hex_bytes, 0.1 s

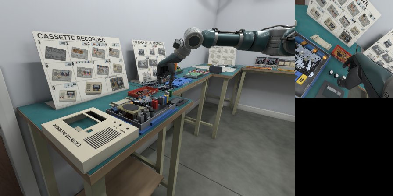R 87 157 672, -1 100 0, -80 -1 60, 25, tips 15 17 125, 15 71 126, 6 44 74, -10 40 66, -21 39 60. Base. Camera 253, 1 34 94, 100 -3 0

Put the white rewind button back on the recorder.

73981F86580C803818CA97FE7B67F48017DE7F4800800800800800800800800800800800800
